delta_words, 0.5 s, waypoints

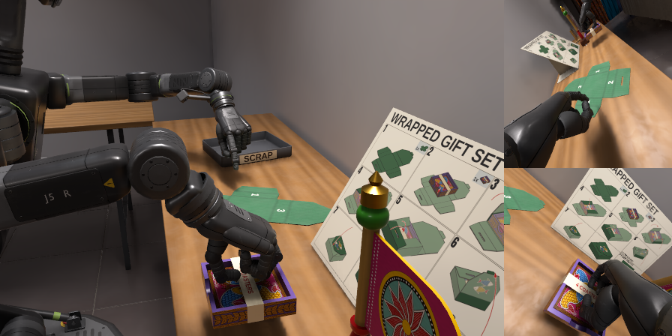R -15 371 527, -1 100 0, 97 1 24, 5, tips 17 33 106, 18 62 107, 6 44 66, -10 42 58, -22 41 53. L -62 391 1093, 4 100 -8, -45 9 89, 0, tips 33 -78 95, 29 -110 122, 6 -40 64, -10 -38 58, -22 -37 55. Base. Camera 1211, -1 35 94, 100 2 0

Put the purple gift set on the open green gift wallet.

R up 3 close 2t500501499i500498500m500500501r500500501l501500501 L right 0t500500500i500500500m500500501r500500500l500500501 B500500500
